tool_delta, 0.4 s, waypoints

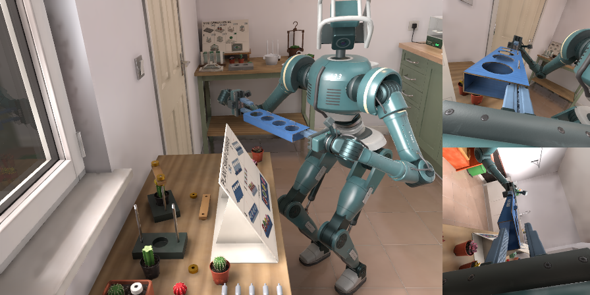R 95 478 1437, 51 0 -86, -1 -100 0, 30. L 269 499 1196, -55 -1 83, 83 -5 55, 1. Base. Camera 1475, -2 41 91, 100 6 0

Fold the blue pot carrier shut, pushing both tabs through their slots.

R498551492481489529506 L500500500500500500499
